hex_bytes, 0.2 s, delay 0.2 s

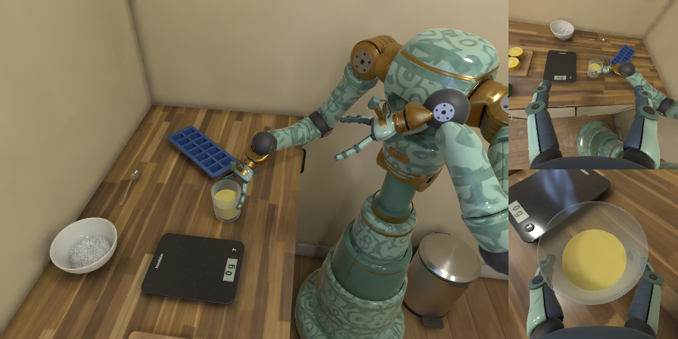R -71 694 642, -56 64 -52, -68 0 74, 77, tips 0 -47 97, 0 41 97. L 162 395 513, -80 53 29, 25 -14 96, 83, tips 0 50 96, 0 -49 97. Camera 757, 0 68 73, 100 0 0

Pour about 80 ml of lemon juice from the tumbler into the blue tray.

8027F780080080080058680080F7EB8007F07E17FE7FC7FD800800800000800800800800800800
